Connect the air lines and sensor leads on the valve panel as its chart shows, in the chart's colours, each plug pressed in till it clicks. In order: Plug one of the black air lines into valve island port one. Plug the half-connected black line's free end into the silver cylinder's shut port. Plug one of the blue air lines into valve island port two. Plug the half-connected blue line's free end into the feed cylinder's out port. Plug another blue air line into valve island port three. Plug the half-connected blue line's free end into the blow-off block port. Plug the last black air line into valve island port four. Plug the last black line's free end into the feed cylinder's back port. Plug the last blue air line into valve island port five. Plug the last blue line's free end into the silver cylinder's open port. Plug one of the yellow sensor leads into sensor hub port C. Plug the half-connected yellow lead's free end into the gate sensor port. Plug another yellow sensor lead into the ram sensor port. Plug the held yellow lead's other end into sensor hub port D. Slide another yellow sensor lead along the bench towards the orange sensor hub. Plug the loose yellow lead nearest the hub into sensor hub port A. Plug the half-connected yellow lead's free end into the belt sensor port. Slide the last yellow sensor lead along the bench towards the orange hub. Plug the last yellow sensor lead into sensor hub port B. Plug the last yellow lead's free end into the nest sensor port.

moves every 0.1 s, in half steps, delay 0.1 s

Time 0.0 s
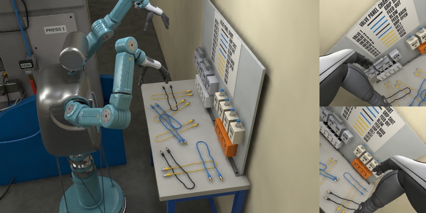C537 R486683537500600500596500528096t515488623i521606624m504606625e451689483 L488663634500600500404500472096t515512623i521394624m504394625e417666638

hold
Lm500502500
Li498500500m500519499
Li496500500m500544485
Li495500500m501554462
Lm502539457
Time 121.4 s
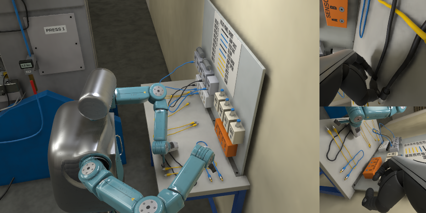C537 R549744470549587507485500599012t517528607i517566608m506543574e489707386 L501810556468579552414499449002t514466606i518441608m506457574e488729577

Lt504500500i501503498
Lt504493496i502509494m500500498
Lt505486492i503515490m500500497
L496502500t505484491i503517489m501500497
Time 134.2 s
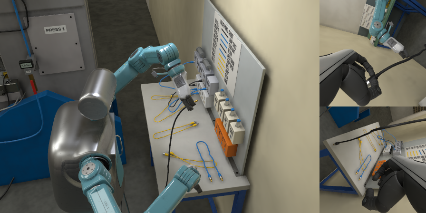C537 R532745446547588508484500599012t517528607i517566608m506543574e468714369 L526680487547588507485500599000t518465606i520444607m507455563e472671562

hold
hold
hold
hold
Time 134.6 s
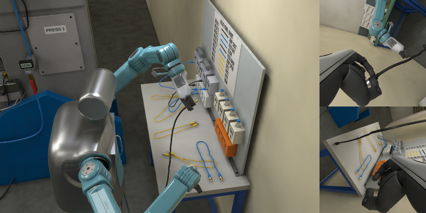C537 R532745446547588508484500599012t517528607i517566608m506543574e468714369 L526680487547588507485500599001t518465606i520444608m507455563e472671562

hold
hold
hold
hold
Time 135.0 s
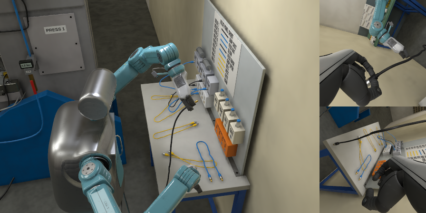C537 R532745446547588508484500599012t517528607i517566608m506543574e468714369 L526680487547588507485500599002t518466607i520443608m507455563e472671562

hold
B501502500
B503509500
B506519500
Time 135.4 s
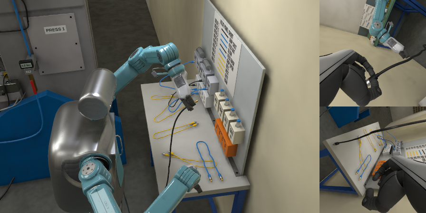C537 R532745446547588508484500599012t517528607i517566608m506543574e468714369 L526680488547588507485500599002t518466607i520443608m507455563e472671563

L500500506500500502500 B509530500
L500500508 B512539500
B515547500
B517554500
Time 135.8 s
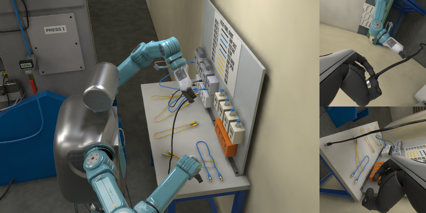C537 R534745461547588508484500599012t517528607i517566608m506543574e470714381 L528680502546588508485500599002t518466607i520443608m507455563e474671575

B519559500
B520562500
B520563501
B520562501
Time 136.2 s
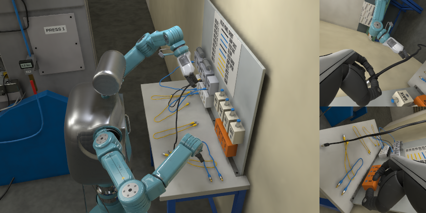C537 R539745488547588508484500599012t517528607i517566608m506543574e474714407 L532680530546588507485500599002t518466607i520443608m507455563e478671601

B519560500
B518556500
B516550500
B514543500
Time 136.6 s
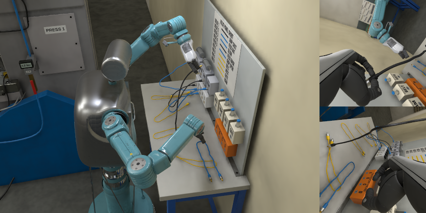C537 R543745516547588507484500599012t517528607i517566608m506543574e478714435 L536680557546588507484500599002t517466607i520443608m507455563e482671628

B511535500
B508525500
B505514500
hold
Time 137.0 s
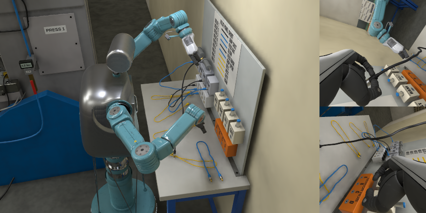C537 R545745530547588507484500599012t517528607i517566608m506543574e481714452 L539680572546588507484500599002t517466607i520443608m507455563e485671645

hold
hold
hold
hold
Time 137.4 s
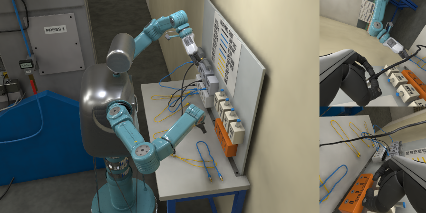C537 R545745530547588508484500599012t517528607i517566608m506543574e481714453 L539680571546588508484500599002t517466607i520443608m507455563e485671646

hold
Lt503490496
hold
hold
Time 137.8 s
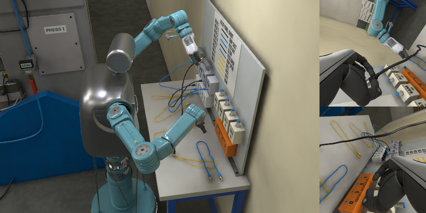C537 R545745530547588508484500599012t517528607i517566608m506543574e481714453 L539680571546588508484500599002t518466607i520443608m507455563e485671646

L493494532500500504500
L486496558498500506500
L486520558t502489495i501510494
L491550536500500504500t501490495i500509494
